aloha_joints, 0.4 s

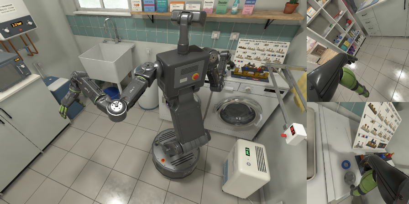R joints -7 22 59 115 -1 -98 33, 197 -634 908, 1 1 -100, 3 -100 -1, 42, tips 15 7 121, 15 85 120, 6 43 75, -10 40 66, -21 39 60. L joints 100 134 -82 111 52 -98 72, 75 698 1084, 0 -1 -100, 24 -97 1, 96, tips 15 12 123, 21 -106 124, 4 -106 125, -13 -107 122, -28 -104 102. Torso joints 471. Base. Camera -689 468 1700, 68 -25 -68, -39 -92 -5
[1.747, 2.334, -1.431, 1.929, 0.916, -1.705, 1.259, 1.00, 0.015, 0.012, 0.123, 0.021, -0.106, 0.124, 0.004, -0.106, 0.125, -0.013, -0.107, 0.122, -0.028, -0.104, 0.102, -0.130, 0.377, 1.026, 1.999, -0.024, -1.705, 0.577, 0.44, 0.015, 0.007, 0.121, 0.015, 0.085, 0.120, 0.006, 0.043, 0.075, -0.010, 0.040, 0.066, -0.021, 0.039, 0.060, 0.471, 0.000, 0.000, 0.000]

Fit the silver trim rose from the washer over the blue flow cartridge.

[1.747, 2.333, -1.432, 1.929, 0.915, -1.704, 1.260, 1.00, 0.015, 0.012, 0.123, 0.021, -0.106, 0.124, 0.004, -0.106, 0.125, -0.013, -0.107, 0.122, -0.028, -0.104, 0.102, -0.157, 0.339, 1.016, 1.957, -0.027, -1.619, 0.598, 0.34, 0.015, 0.013, 0.114, 0.015, 0.080, 0.114, 0.006, 0.043, 0.074, -0.010, 0.040, 0.065, -0.021, 0.039, 0.060, 0.472, 0.000, 0.000, 0.000]
